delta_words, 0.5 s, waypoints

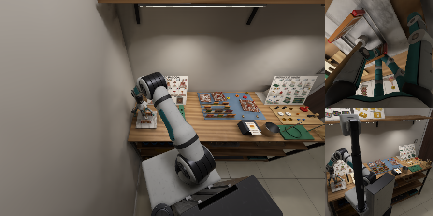R -170 838 602, 11 99 -5, 0 5 100, 4, tips 0 -10 147, 89 -29 145, 6 8 147, -6 8 147, -89 -29 145. Base. Camera 1761, 0 78 62, 100 0 0

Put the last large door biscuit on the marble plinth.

R right 0 open 5t500497499i500500500m502503500r498503499l499500500 B500500500
